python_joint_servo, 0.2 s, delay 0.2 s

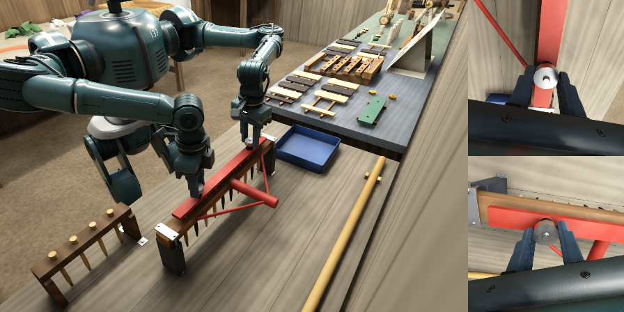R joints 107 26 -114 85 -73 75 21, 518 -127 197, 0 1 -100, -52 85 0, 31. L joints 91 30 -89 94 91 -92 -23, 477 111 199, -1 2 -100, -100 -5 1, 31. Torso joints 382. Base. Camera 953 -439 702, -56 56 -61, 71 70 -1
right.servo_j([1.869, 0.460, -1.993, 1.478, -1.268, 1.312, 0.373])
right.gripper.move(0.031)
left.servo_j([1.582, 0.524, -1.555, 1.637, 1.581, -1.610, -0.405])
left.gripper.move(0.031)
torso.move(0.382)
base.move(0.000, 0.000, 0.000)

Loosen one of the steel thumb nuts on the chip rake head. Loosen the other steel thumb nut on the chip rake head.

right.servo_j([1.827, 0.481, -1.930, 1.483, -1.319, 1.350, -0.531])
right.gripper.move(0.001)
left.servo_j([1.579, 0.522, -1.552, 1.639, 1.570, -1.602, 0.521])
left.gripper.move(0.001)
